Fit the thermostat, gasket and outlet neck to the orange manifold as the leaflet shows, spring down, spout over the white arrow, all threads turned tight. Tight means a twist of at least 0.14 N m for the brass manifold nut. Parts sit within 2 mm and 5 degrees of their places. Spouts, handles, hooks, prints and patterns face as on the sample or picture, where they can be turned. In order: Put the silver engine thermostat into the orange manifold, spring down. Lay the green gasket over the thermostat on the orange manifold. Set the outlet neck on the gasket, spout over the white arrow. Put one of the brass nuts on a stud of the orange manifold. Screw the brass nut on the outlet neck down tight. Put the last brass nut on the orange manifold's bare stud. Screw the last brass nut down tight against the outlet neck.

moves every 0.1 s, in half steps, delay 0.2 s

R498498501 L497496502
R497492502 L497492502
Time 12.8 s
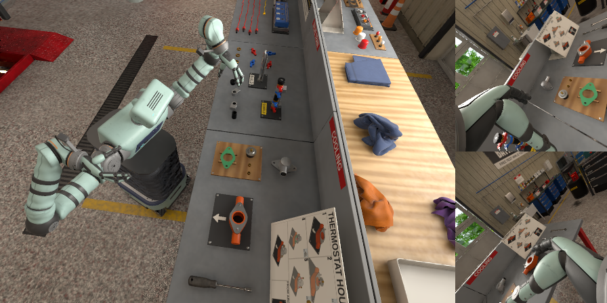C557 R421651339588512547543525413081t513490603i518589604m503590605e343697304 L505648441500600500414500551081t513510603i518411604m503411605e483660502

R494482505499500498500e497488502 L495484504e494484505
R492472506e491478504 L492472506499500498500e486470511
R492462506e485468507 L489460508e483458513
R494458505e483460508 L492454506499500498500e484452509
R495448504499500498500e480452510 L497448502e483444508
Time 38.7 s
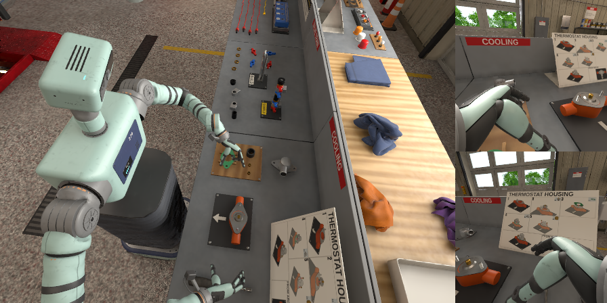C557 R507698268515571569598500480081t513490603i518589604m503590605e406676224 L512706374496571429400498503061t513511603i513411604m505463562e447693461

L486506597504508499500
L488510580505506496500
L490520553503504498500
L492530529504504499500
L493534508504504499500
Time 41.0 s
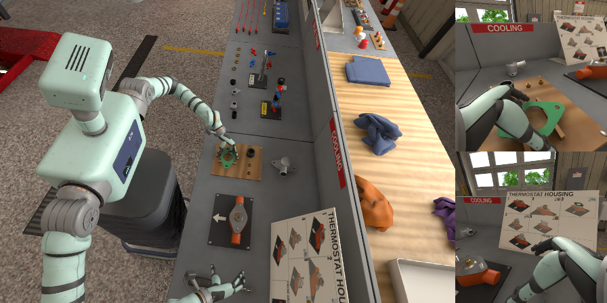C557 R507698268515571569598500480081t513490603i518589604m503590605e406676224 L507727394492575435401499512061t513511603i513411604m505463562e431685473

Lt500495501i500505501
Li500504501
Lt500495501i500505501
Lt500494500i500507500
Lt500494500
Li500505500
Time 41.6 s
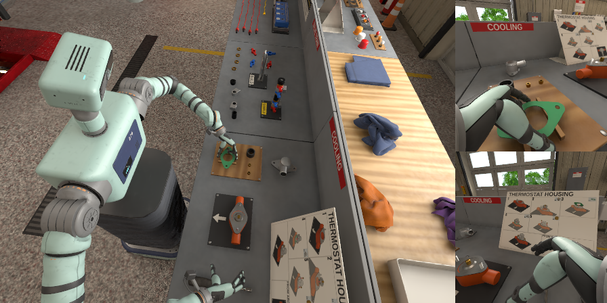C557 R507698268515571569598500480081t513490603i518589604m503590605e406676224 L507727394491575435401499512054t513506604i513416605m505463562e431685474

Lt500497501i500502501
Lt500496501i500504501m500500498
Lt500493501i500507501m500500497
hold
Lm500500497
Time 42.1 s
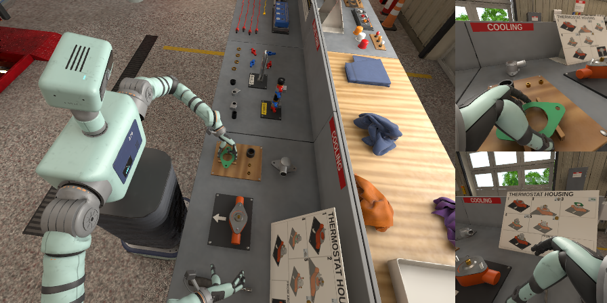C557 R507698268515571569598500480081t513490603i518589604m503590605e406676224 L507727394491575435401499512048t513503605i513420605m505463562e431685474

hold
Lm500500498
hold
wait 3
L497488500
L498478501
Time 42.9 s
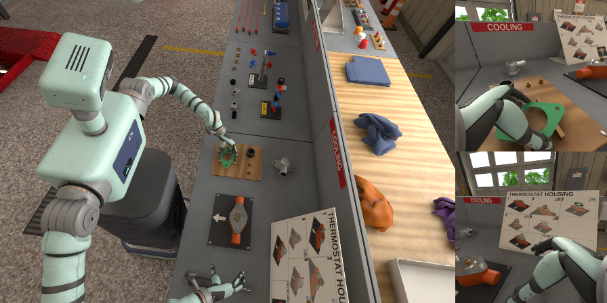C557 R507698268515571569598500480081t513490603i518589604m503590605e406676224 L507727394491575435401499512047t513502604i513421605m505463557e431685474

L498464501
L498456501
L497462500
L497472500
hold
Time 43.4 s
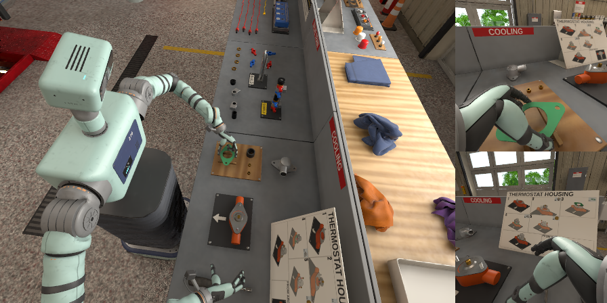C557 R507698268515571569598500480081t513490603i518589604m503590605e406676224 L507720394491575435401499512047t513502604i513421605m505463557e432682475

L498494501
hold
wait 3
L499498498
hold
hold
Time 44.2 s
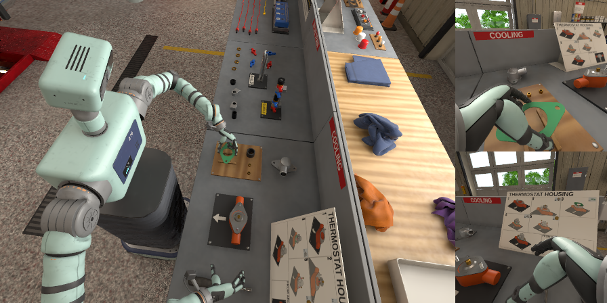C557 R507698268515571569598500480081t513490603i518589604m503590605e406676224 L507717394491575435401499512047t513502604i513421605m505463557e433680476

hold
L498488491
L501474479
L504458459502500499500
L508446438
L511450422
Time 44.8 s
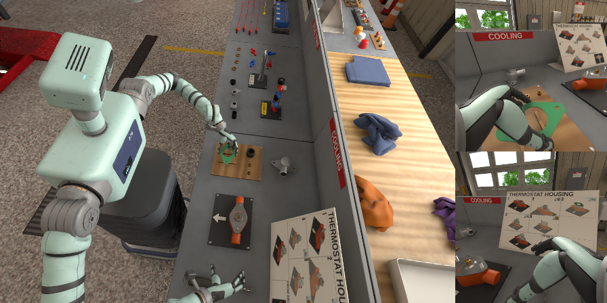C557 R507698268515571569598500480081t513490603i518589604m503590605e406676224 L507714392491575435401499512047t513502604i513421605m505463557e435680475

L514462409502500499500
L513476402
L514488399
L514494399
L514496399502500499500
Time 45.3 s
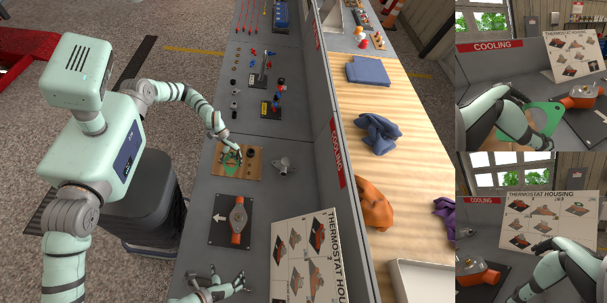C557 R507698268514571569598500480081t513490603i518589604m503590605e406676224 L511704370492576436401499512047t513502604i513421605m505463557e452688462

L514496399
L514496399
L512498400502500499500
L513498402
L514498406
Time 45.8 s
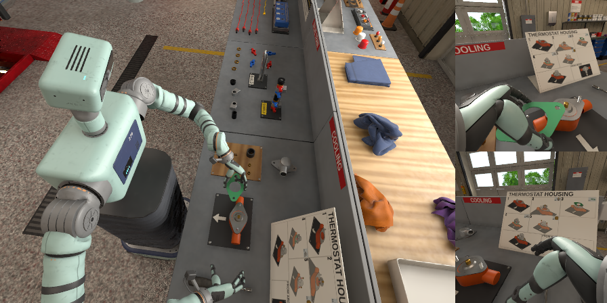C557 R507698268515571569598500480081t513490603i518589604m503590605e406676224 L515704341492577437401499512047t513502604i513421605m505463557e467696436

L511500416500500500500
L507514447
L503528478
L500528497
L498518504
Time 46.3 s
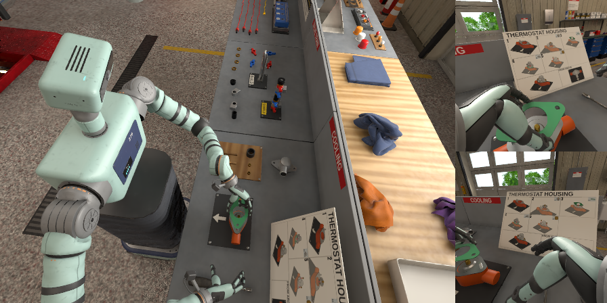C557 R507698267515571569598500480081t513490603i518589604m503590605e406676224 L518705317492578438401499512047t513502604i513421605m505463557e473695414

L498508504
hold
hold
hold
hold
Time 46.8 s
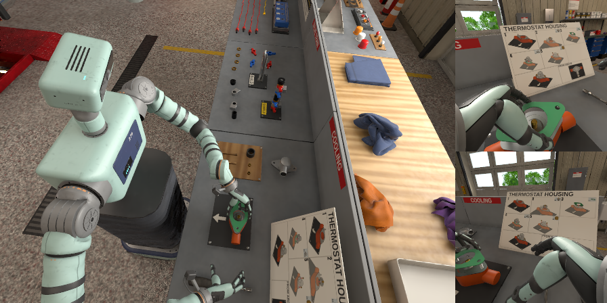C557 R507698268515571569598500480081t513490603i518589604m503590605e406676224 L518710317492578438401499512047t513502604i513421605m505463557e472697414

hold
hold
hold
L498496504
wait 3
L500502503503500500500
L500508503
L500508503503500500500
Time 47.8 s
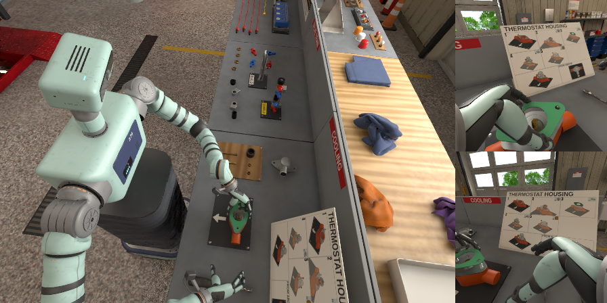C557 R507698267515571569598500480081t513490603i518589604m503590605e406676224 L518710317492578438401499512047t513502604i513421605m505463557e472697414

L500506503
L498506501
L497508502
L498510504
L500512503
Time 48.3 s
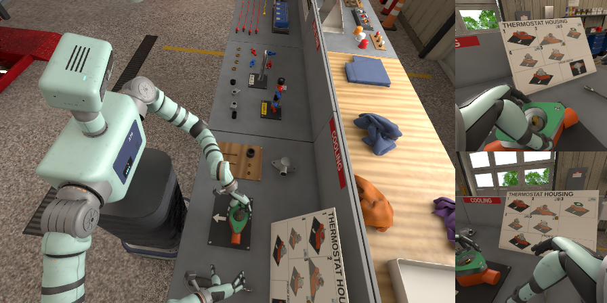C557 R507698267515571569598500480081t513490603i518589604m503590605e406676224 L519713317492579440401499512047t513502604i513421605m505463557e471697413

L498510501
L497508502
hold
L500500503
hold
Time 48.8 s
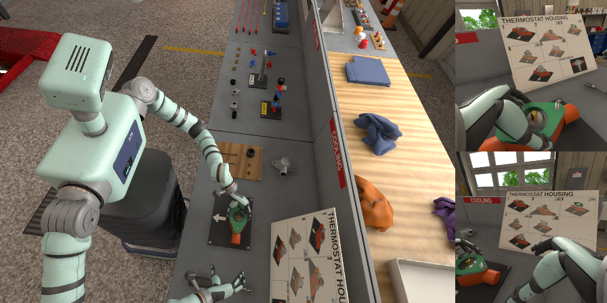C557 R507698267515571569598500480081t513490603i518589604m503590605e406676224 L519716317492579440401499512047t513502604i513421605m505463557e470699414

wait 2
Lt499497500i500503500
Lt499500500i500501500
Lt500501500i500499500
Lt500502500i500498500
Lt500502500i500498500
Lt500503500i500497500
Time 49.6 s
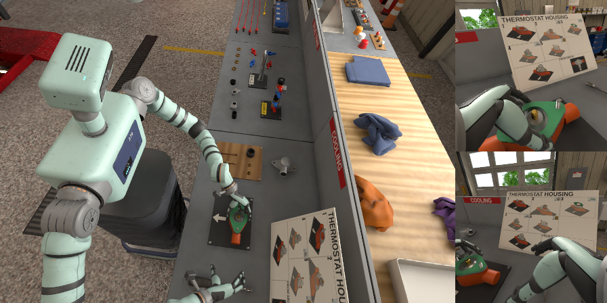C557 R507698267515571569598500480081t513490603i518589604m503590605e406676224 L519717317492579440401499512049t513503604i513420605m505463557e470699414

Li500496500m500500501
Lm500500503
Li500499500m500500504
hold
L497488502t500504499i500497499m500500502
